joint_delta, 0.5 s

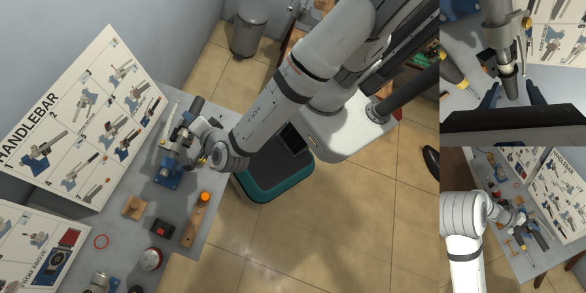R joints -8 35 118 -63 61 -146, 508 -110 119, -3 -79 -61, 42 -56 71, 52. Torso joints 497. Camera 685 174 745, -30 -26 -92, -85 52 13

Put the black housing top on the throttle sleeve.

R474375560424282581504
